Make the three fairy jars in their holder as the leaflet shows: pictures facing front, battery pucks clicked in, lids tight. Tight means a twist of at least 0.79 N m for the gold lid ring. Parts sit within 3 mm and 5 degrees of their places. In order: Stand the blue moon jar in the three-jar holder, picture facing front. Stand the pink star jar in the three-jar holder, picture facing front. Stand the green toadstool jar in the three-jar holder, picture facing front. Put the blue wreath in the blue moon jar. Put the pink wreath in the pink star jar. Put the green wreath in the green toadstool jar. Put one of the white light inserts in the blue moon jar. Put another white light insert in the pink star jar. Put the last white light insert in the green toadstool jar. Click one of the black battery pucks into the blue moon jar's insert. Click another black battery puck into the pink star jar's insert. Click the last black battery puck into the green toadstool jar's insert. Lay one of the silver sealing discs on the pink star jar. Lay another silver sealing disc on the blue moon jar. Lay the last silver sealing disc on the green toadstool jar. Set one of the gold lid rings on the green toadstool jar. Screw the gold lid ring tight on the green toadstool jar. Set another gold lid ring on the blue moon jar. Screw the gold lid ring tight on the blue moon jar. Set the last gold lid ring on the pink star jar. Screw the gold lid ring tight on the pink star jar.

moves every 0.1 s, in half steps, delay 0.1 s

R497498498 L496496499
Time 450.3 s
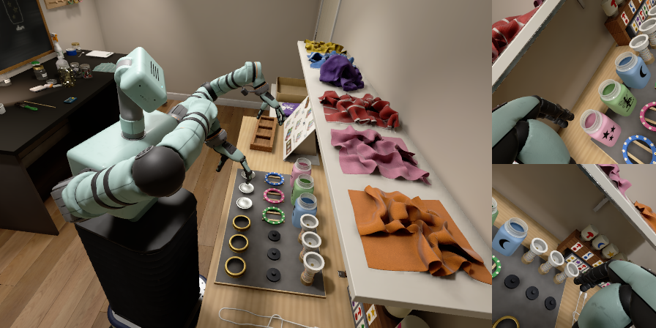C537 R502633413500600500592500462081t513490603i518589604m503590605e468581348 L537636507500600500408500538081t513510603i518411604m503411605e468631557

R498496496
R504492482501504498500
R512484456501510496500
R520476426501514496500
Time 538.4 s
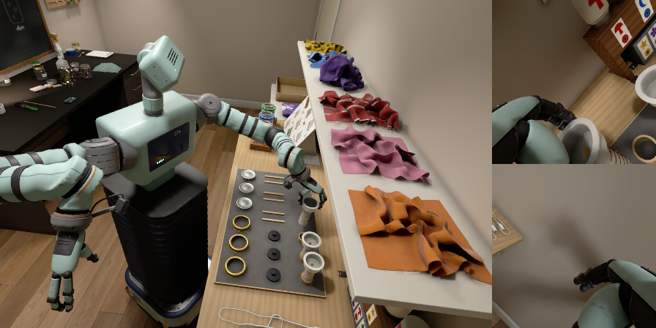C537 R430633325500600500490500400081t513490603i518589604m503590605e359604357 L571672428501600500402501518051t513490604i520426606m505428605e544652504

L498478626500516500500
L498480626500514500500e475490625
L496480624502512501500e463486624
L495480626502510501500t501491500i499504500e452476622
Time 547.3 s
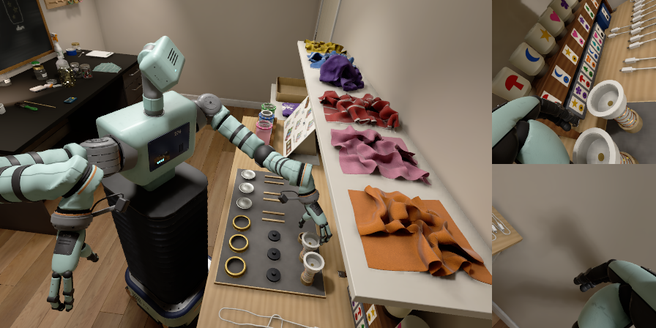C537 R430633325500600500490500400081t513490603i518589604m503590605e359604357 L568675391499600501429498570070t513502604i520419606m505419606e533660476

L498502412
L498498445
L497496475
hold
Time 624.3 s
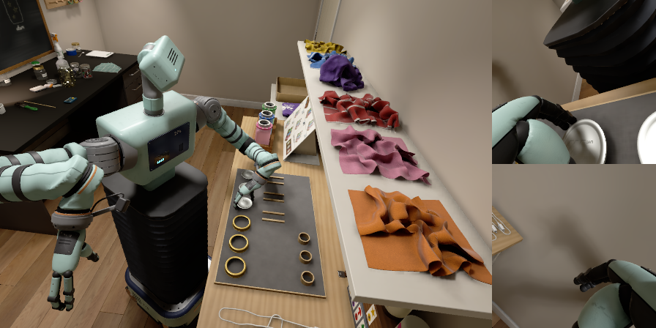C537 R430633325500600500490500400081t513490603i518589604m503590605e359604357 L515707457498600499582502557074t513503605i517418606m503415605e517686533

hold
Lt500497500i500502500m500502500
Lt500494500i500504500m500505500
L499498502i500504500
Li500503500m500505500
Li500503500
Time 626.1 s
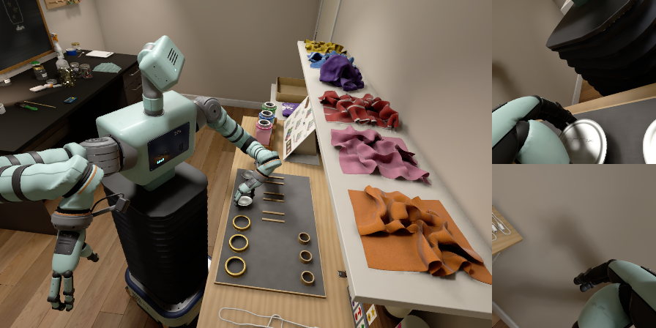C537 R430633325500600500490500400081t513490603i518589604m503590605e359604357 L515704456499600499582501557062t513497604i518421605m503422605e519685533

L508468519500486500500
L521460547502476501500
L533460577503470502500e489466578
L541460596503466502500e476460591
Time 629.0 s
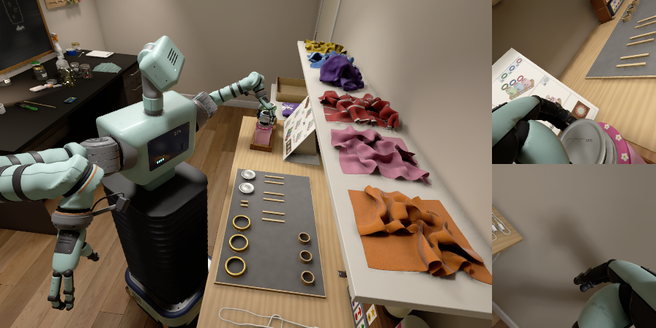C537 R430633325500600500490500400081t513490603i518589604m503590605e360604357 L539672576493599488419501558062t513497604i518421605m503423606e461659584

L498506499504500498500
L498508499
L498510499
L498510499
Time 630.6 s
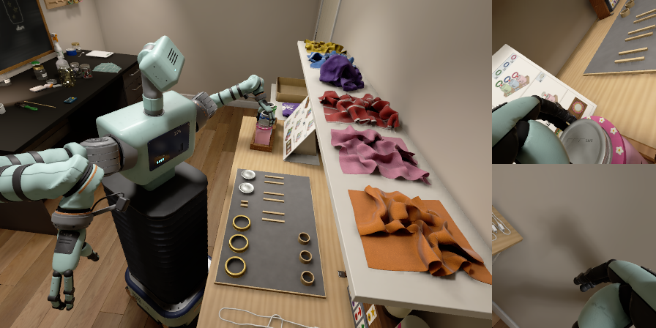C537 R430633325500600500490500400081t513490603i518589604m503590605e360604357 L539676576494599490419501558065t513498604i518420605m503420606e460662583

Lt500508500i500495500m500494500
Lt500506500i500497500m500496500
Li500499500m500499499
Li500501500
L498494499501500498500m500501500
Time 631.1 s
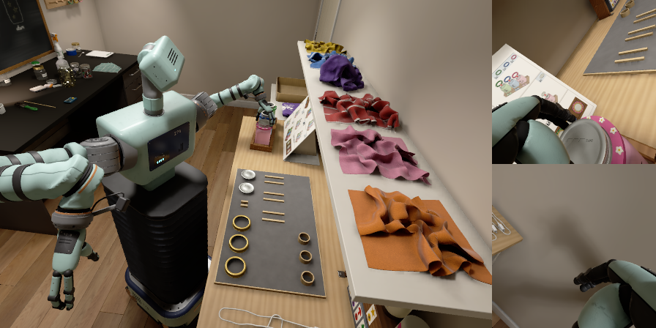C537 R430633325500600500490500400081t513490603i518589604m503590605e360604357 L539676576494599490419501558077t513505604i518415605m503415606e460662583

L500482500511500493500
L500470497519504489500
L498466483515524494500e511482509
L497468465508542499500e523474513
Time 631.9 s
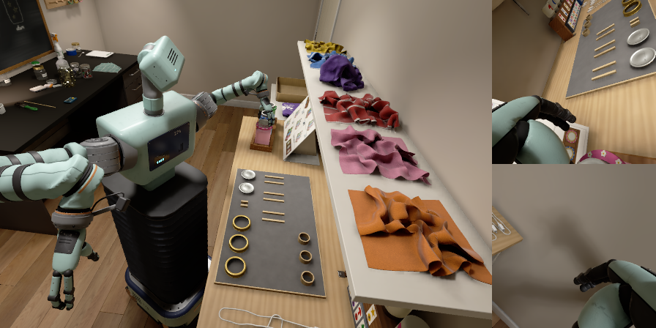C537 R430633325500600500490500400081t513490603i518589604m503590605e360604357 L539669564498600504446496584077t513505604i518416605m503416605e465656585

L486526395499556502500e539516493
L485532394497556500500e546522488
L485536394496556499500e552524483
L482540394496556499500e556528478
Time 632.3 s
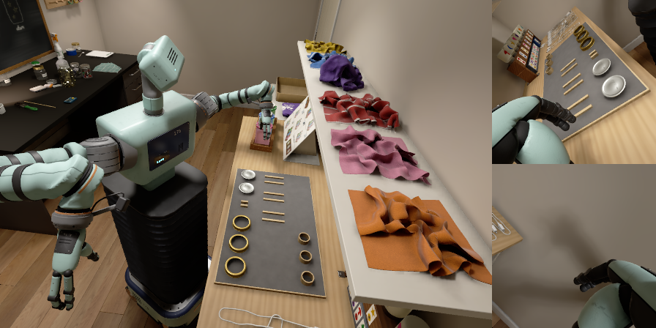C537 R430633325500600500490500400081t513490603i518589604m503590605e360604357 L536674541499600504485496599077t513505604i518416605m503416605e474659584

L481542395496554502500e564530471
L478542396496554502500e566530468
L473540395494554501500e568530462
L469538397494556501500e570532453
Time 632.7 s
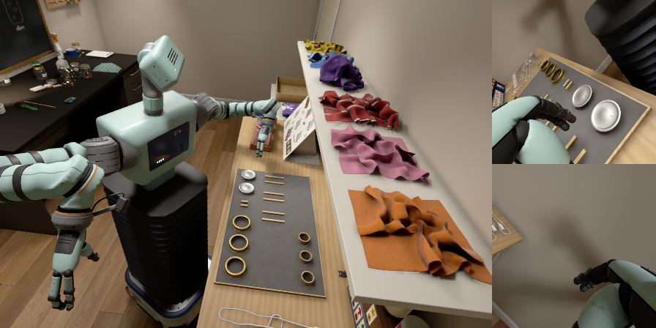C537 R430633325500600500490500400081t513490603i518589604m503590605e360604357 L532684518500600503527497596077t513505604i518416605m503416605e487665578

L464538397496556502500e572534445
L458536398496554502500e571534436
L456532404496550502500e565534431
L457526415496544502500e555532431
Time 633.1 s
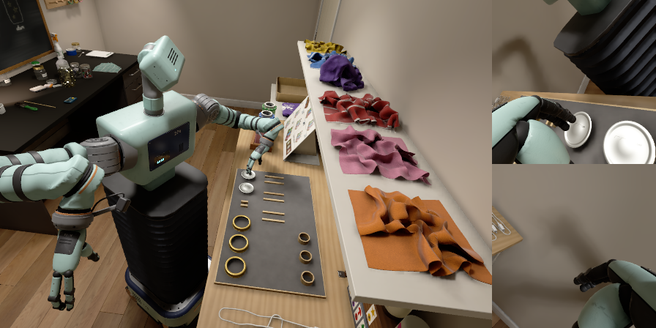C537 R431633325500600500490500400081t513490603i518589604m503590605e360604357 L525693495499600501564500577077t513505604i518416605m503416605e503672567

L466516437497532500500e537526443
L475510460497520500500
L486504482497510500500
hold
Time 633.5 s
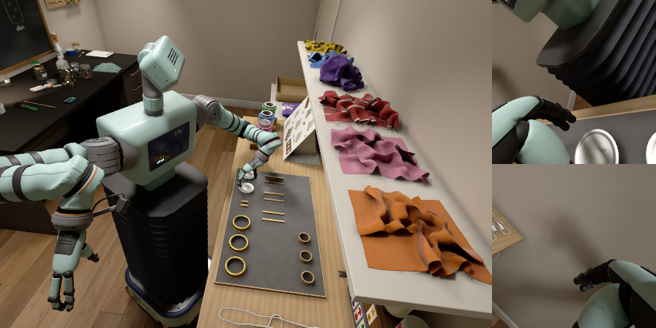C537 R431633325500600500490500400081t513490603i518589604m503590605e359604357 L518698481499600500582501558077t513505604i518416605m503416605e512677555

hold
hold
L502516501
L504534501
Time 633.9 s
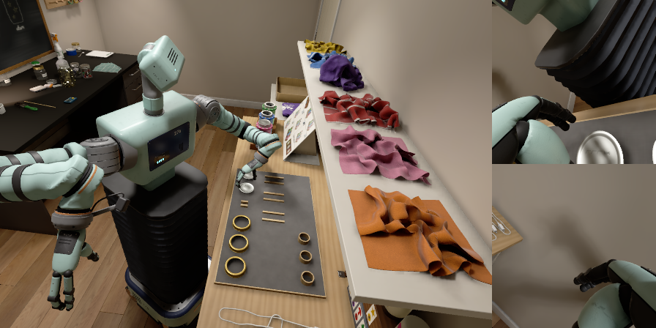C537 R430633325500600500490500400081t513490603i518589604m503590605e359604357 L517698480499600499583502556077t513505604i518416605m503416605e513677554

L502536501
L499530502
L499516502
hold
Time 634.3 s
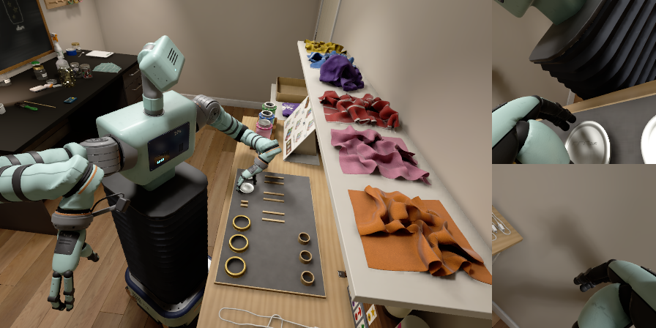C537 R430633325500600500490500400081t513490603i518589604m503590605e359604357 L518706480499600499582502557077t513505604i518416605m503416605e509682553

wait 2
Lt500494500i500506500m500504500
hold
Lt500494500i500505500m500504500
Lt500498500m500501500
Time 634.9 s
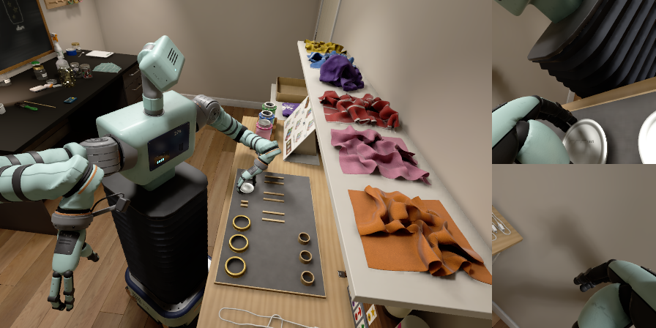C537 R430633325500600500490500400081t513490603i518589604m503590605e359604357 L518707480499600499582502557067t513500604i518421605m503420605e508682553

Lt500494501i500504501m500502500
Lm500502500
L499496502i500504500
L499492502
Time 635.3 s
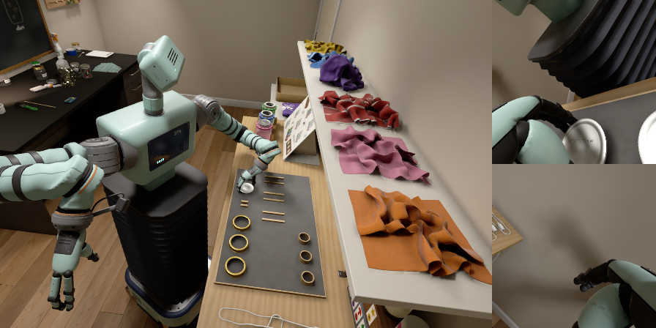C537 R430633325500600500490500400081t513490603i518589604m503590605e359604357 L518707480499600499582502557063t513498605i518422606m503422605e508682553

L499488502
L499484502
L499486502
L499492502
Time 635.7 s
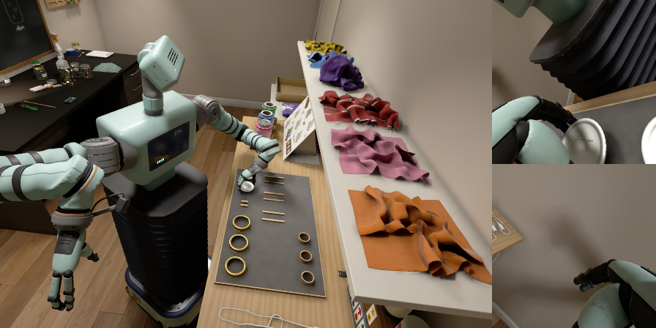C537 R430633325500600500490500400081t513490603i518589604m503590605e359604357 L518704480499600499582501557063t513498605i518423605m503422605e509681554

hold
hold
L502484507500490500500
L508468516501480498500e492490519
L518460542501468498500e478480541
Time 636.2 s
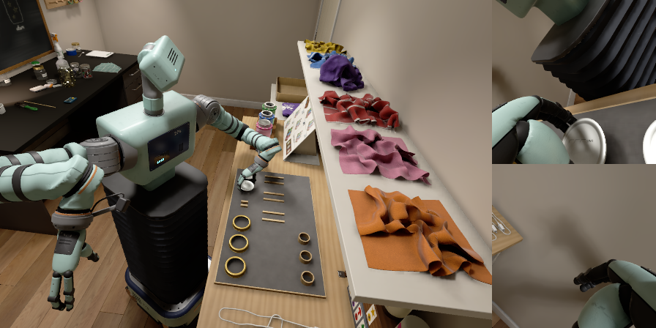C537 R430633325500600500490500400081t513490603i518589604m503590605e359604357 L518703480499600499581502559063t513498605i518423605m503422605e510680555

L531456568501458498500e463468563
L537454588502452497500e450462570
L539452599502450497500e438460568
L538452604504450498500e436460562
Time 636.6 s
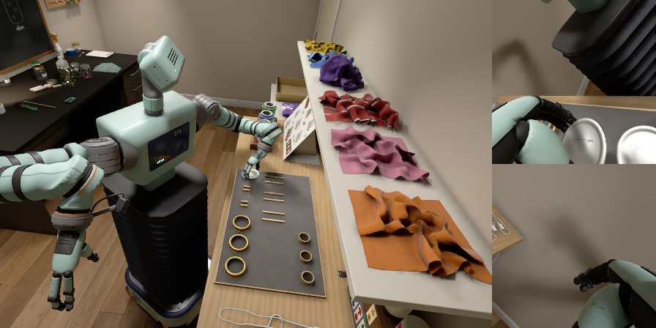C537 R430633325500600500490500400081t513490603i518589604m503590605e359604357 L525693494501600500559500580063t513498605i518423605m503422605e502673567

L534452606504450498500e435460553
L528452606504450498500e434464545
L526452609504448498500e435464538
L523454610503448500500e438468530
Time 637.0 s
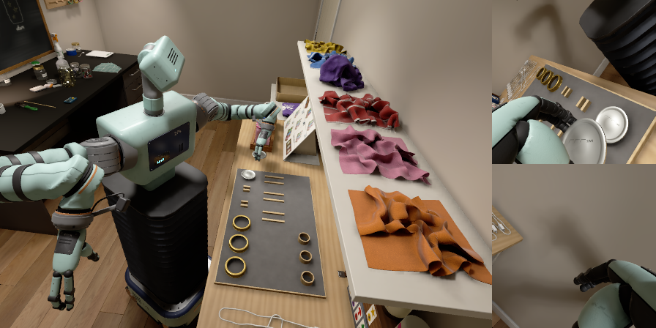C537 R430633325500600500490500400081t513490603i518589604m503590605e360604357 L532683517502600502525498597063t513498605i518423605m503422605e487665579

L519456612503448500500e443470524
L518458613503448500500e447474519
L518462616503448500500e455474515
L517468618503450500500e460478512
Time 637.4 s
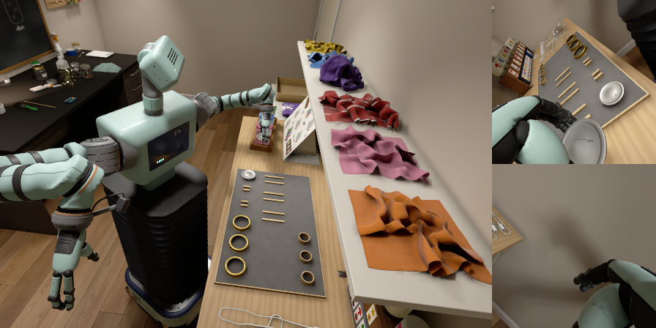C537 R430633325500600500490500400081t513490603i518589604m503590605e360604357 L537674541501600504485497599063t513498605i518423605m503422605e474659584

L514474618503450500500e467488507
L514482618500450500500
L515488619498450499500
L516494622500450497500
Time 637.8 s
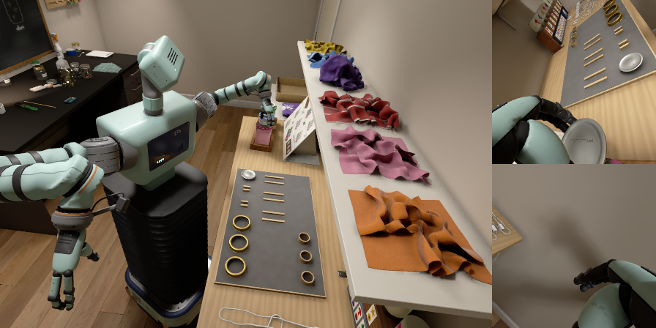C537 R430633325500600500490500400081t513490603i518589604m503590605e360604357 L540668567499600503450497586063t513498605i518423605m503422605e467655586

L514502621500452497500e502508497
L513512612500456497500
L511516598501462496500
L509514573502472497500
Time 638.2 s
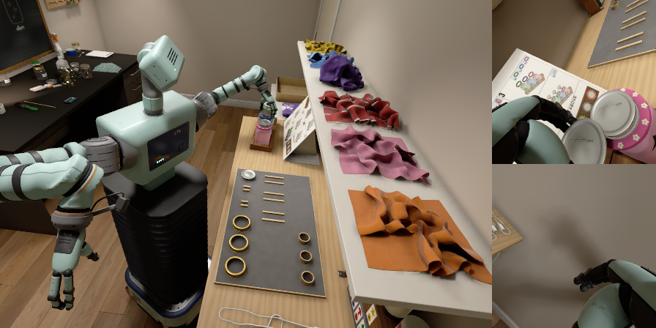C537 R430633325500600500490500400081t513490603i518589604m503590605e360604357 L544669593500600501423499563063t513498605i518423605m503422605e467656586

L506512548501482498500
L501506524501490498500
hold
hold
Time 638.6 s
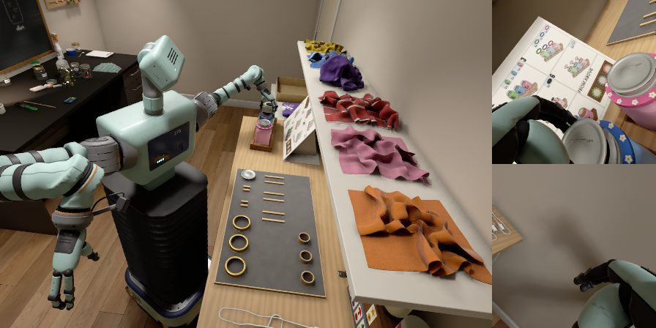C537 R430633325500600500490500400081t513490603i518589604m503590605e360604357 L545671604502600501414501551063t513498605i518423605m503422605e469657585

hold
hold
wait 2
L500496497
hold
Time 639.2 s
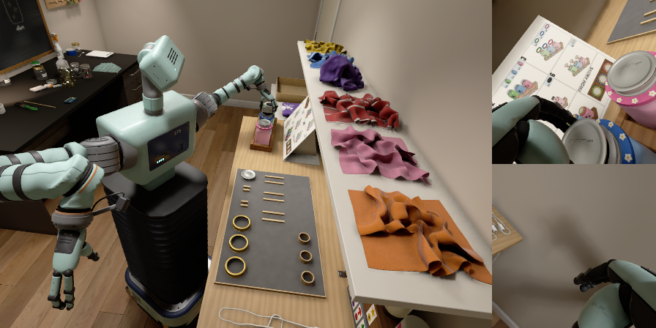C537 R430633325500600500490500400081t513490603i518589604m503590605e360604357 L545672604502600502414501551063t513498605i518423605m503422605e469657585

hold
hold
L497502500
L497508500
L498510499499500502500
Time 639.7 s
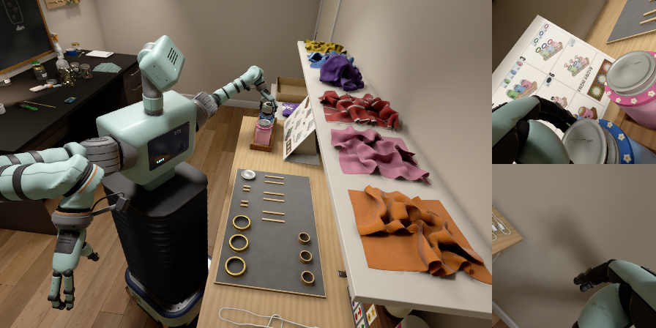C537 R430633325500600500490500400081t513490603i518589604m503590605e360604357 L545672604502600502414501551063t513498605i518423605m503422605e468657585

L498510499
L498508499
L500506500
L500504500
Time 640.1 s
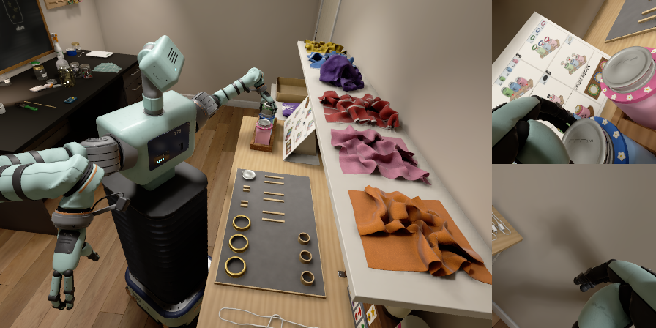C537 R430633325500600500490500400081t513490603i518589604m503590605e360604357 L545675604501600501414500551063t513498605i518423605m503422605e468659585

hold
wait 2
Lt500498500i500502500
Lt500501500i500500501
Li500499500m500499500
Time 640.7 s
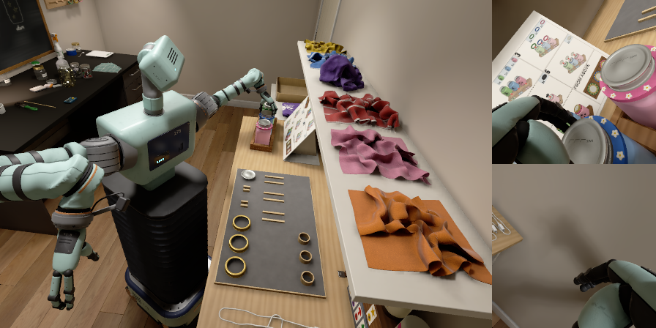C537 R430633325500600500490500400081t513490603i518589604m503590605e360604357 L545676604501600501414500551063t513498605i518423605m503422605e469659584

Lt500502500i500498500m500498500
Lt500502500i500498499m500497500
Lt500503500i500497500m500496500
Lt500504500i500495500m500496500
Lt500504500
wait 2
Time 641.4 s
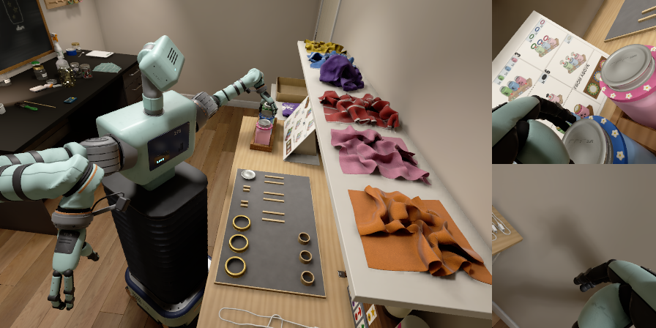C537 R430633325500600500490500400081t513490603i518589604m503590605e360604357 L545676604501600501414500551075t512504605i518416605m503417606e469659584

L498488499500502500500t500501500
L498470499499504502500
L494462485498512503500e505476509
L485464460499524502500
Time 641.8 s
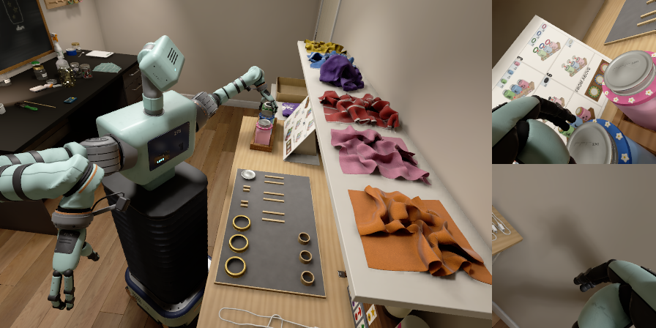C537 R430633325500600500490500400081t513490603i518589604m503590605e360604357 L545672604500600501415500553077t512506605i518416605m503417606e469657585

L475472435500532500500
L465482409500536500500
L459494391499538502500
L460504387499538502500e472514493
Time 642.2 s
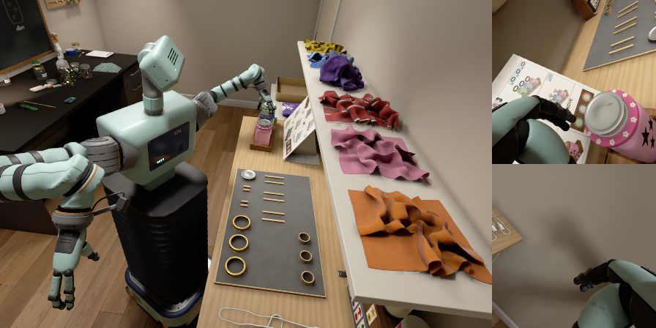C537 R430633325500600500490500400081t513490603i518589604m503590605e360604357 L539667587500600501431499572077t512506605i518416605m503417606e464655586

L464514387499540502500e482522491
L470526387499544502500e493524489
L474534388499548502500e506526489
L480540390497550500500e518532486
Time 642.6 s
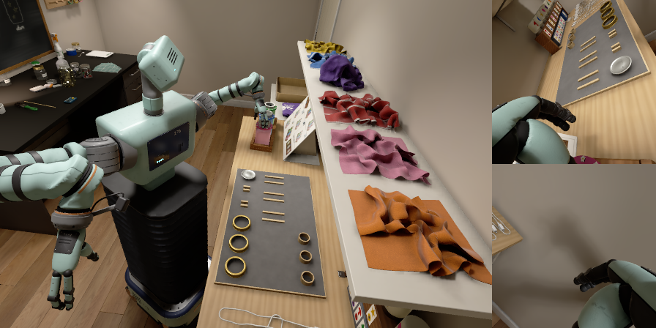C537 R430633325500600500490500400081t513490603i518589604m503590605e360604357 L532672562500600503457498590077t512505605i518416605m503417606e460659584

L483544395496552502500e528534487
L486544402496554502500e537532486
L488544409497554500500e542530485
L489540414497554500500e546528483
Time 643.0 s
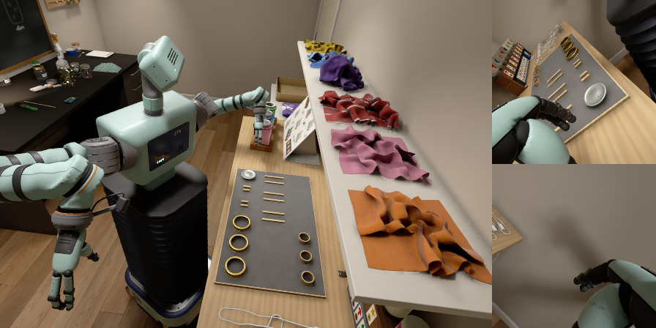C537 R430633325500600500490500400081t513490603i518589604m503590605e360604357 L528682540500600502495498600077t512505605i518416605m503417606e466666581

L486538418497554500500
L485534422497554500500
L483532428497552500500
L482528430497552500500e554522477
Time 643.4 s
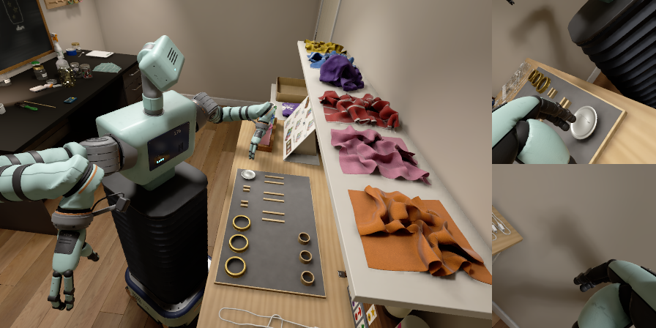C537 R430633325500600500490500400081t513490603i518589604m503590605e360604357 L525691522500600501535499594077t512505605i518416605m503417606e477670578

L479524433497552500500e558520472
L478522437497552500500
L481516447497544500500
L484510462499532502500
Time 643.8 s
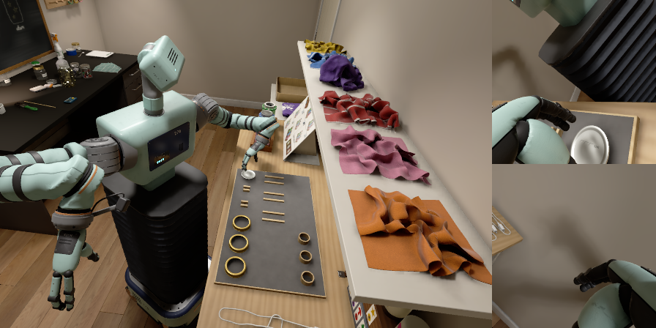C537 R431633325500600500490500400081t513490603i518589604m503590605e360604357 L521697508499600500569501573077t512505605i518416605m503417606e490674572

L489504479499518502500
L495500493497506500500
hold
hold
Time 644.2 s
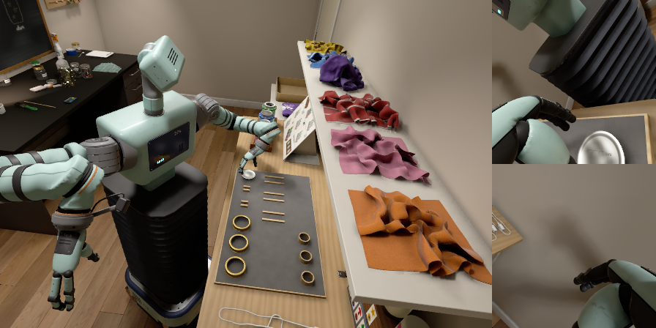C537 R430633325500600500490500400081t513490603i518589604m503590605e360604357 L520698503499600499577502564077t512505605i518416605m503417606e496674569

L499496502500500500500
L499500502
L502516501
L504532501e486526486
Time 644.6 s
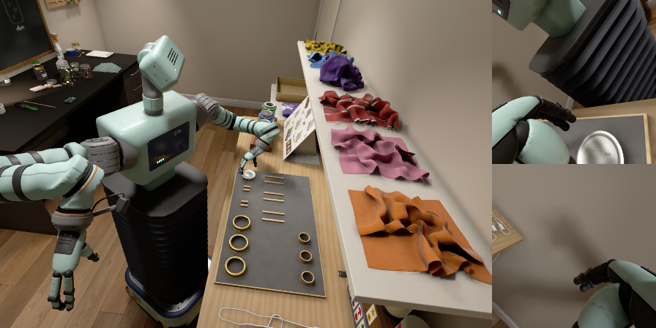C537 R430633325500600500490500400081t513490603i518589604m503590605e360604357 L520699504498600499577502564077t512505605i518416605m503417606e495674569

L502534501e482530484
L499530502
L497516500
hold
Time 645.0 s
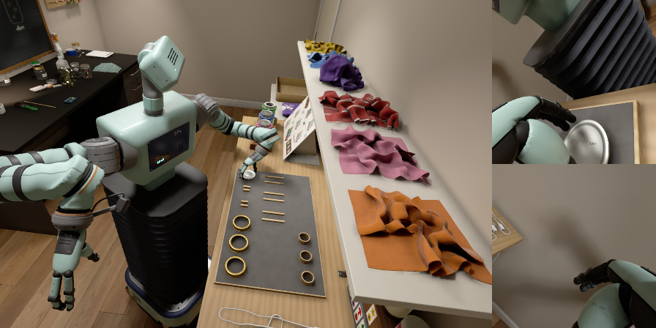C537 R430633325500600500490500400081t513490603i518589604m503590605e360604357 L520706503498600499577502564077t512505605i518416605m503417606e492680566

hold
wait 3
L499498504
hold
hold
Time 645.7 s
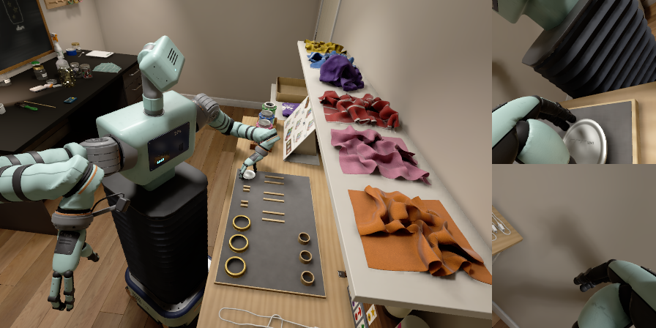C537 R430633325500600500490500400081t513490603i518589604m503590605e360604357 L520707504498600499577502564077t512505605i518416605m503417606e492680566

hold
Lt500496500i499506500m500504500
hold
Li500506500m500504500
Lt500497500m500504500
Lt500497500
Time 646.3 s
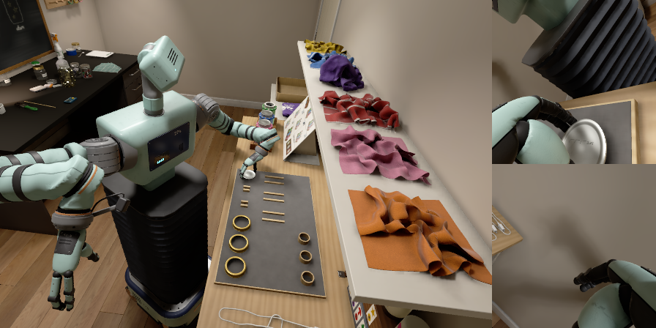C537 R430633325500600500490500400081t513490603i518589604m503590605e360604357 L520707504498600499577502564067t513501605i518422605m503421605e492680566

Li500503500m500501499
Lt500500499i500501500m500501500
Lt500499500i500502500
Lt500497500i500503500m500501500
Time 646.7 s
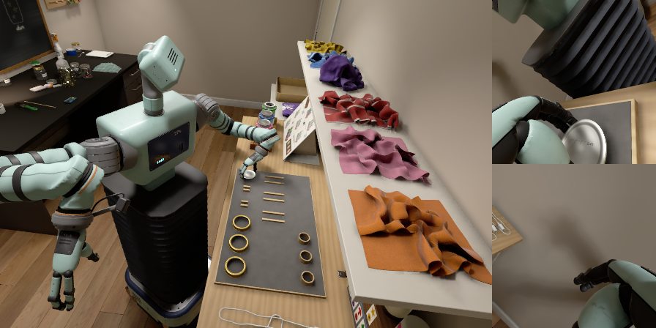C537 R430633325500600500490500400081t513490603i518589604m503590605e360604357 L520707504498600499577502564064t513500604i518423605m503423605e492680566

Lt500495501i500504501m500503500
L499494502
L497490500t500497500i500503500m500502500
L497488500t500497500
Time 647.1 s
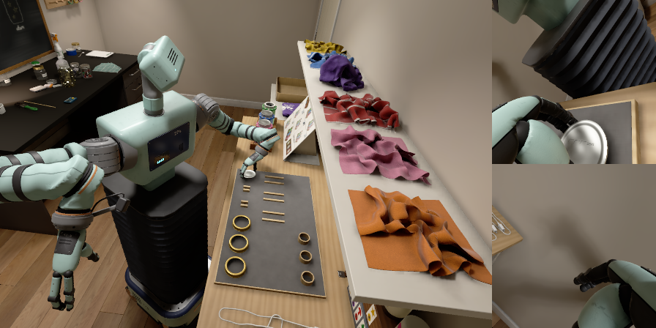C537 R430633325500600500490500400081t513490603i518589604m503590605e360604357 L520706504498600499577502564062t513499605i518424606m504425605e492680566

L499484502t500496500
L499486502t500497500
L499492502
Lt501498500
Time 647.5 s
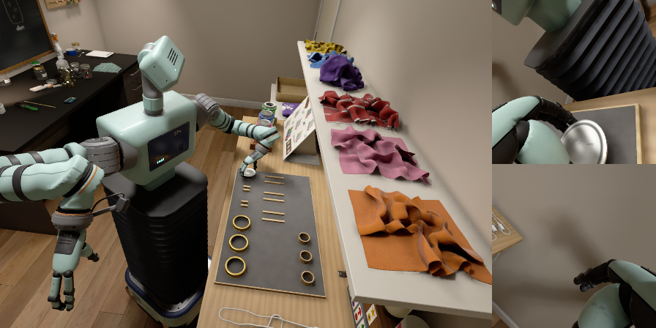C537 R430633325500600500490500400081t513490603i518589604m503590605e360604357 L520704504498600499577502564061t512499604i518425605m504425605e493678567

Lt501499500i500502500
hold
L500490503500494500500i500501500
L501480506500484500500t500499500
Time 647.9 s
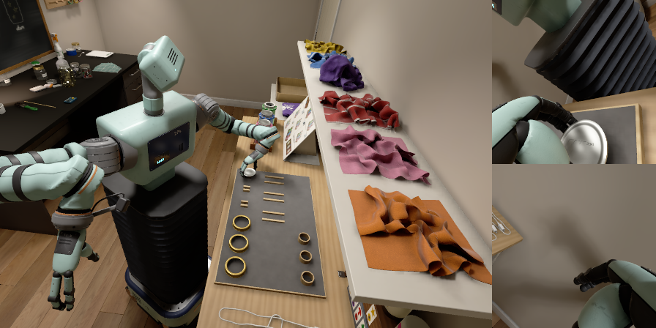C537 R430633325500600500490500400081t513490603i518589604m503590605e360604357 L520704504498600499577502564062t513500604i518425605m504425605e493678567

L502470517501470498500m500499500
L508464535503456500500e461490523
L514462550503450500500e453486527
L517460562502448501500e451478530
